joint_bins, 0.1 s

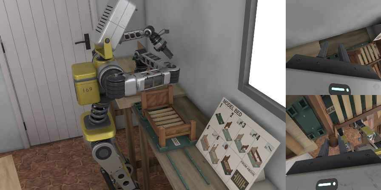R joints 85 -12 -86 96 -94 95 120, 266 141 199, 0 0 -100, -21 -98 0, 28. L joints 92 76 -79 110 -88 63 6, 500 295 316, 56 -32 -76, -50 -87 0, 33. Torso joints 449. Base. Camera -134 -1393 933, 22 87 -44, 96 -28 -6

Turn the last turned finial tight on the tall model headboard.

127 128 129 127 129 129 168 52 128 128 128 128 128 128 128 76 128 128 128 128
